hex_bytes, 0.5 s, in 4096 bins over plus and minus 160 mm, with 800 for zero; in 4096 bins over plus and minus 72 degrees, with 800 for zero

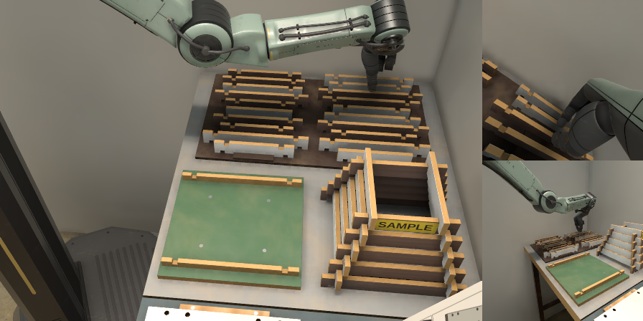R 293 745 957, 10 100 -2, 22 0 98, 2, tips 20 41 149, 22 71 150, 8 53 90, -14 48 80. Base. Camera 818, -2 73 69, 100 2 0

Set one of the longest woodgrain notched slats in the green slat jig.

8177EF8C5800800800FC0800800800800800800800800800800800800800800800
